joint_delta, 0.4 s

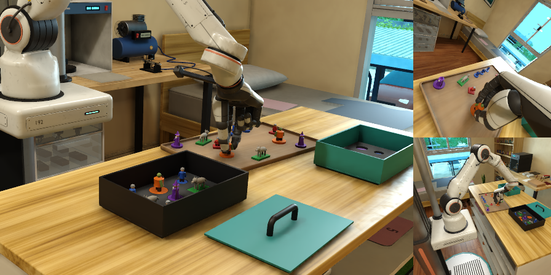R joints -17 36 99 -113 -70 74, 523 287 891, -1 4 -100, -37 93 4, 15, tips 21 49 176, 34 85 178, 9 85 177, -14 57 91, -30 56 82. Torso joints 559. Base. Camera 1320 -712 1314, -63 72 -31, 74 67 6

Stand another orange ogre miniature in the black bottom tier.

R518468488492451542485t500504499i500497499m500498500r500500494l501501495 B500500500
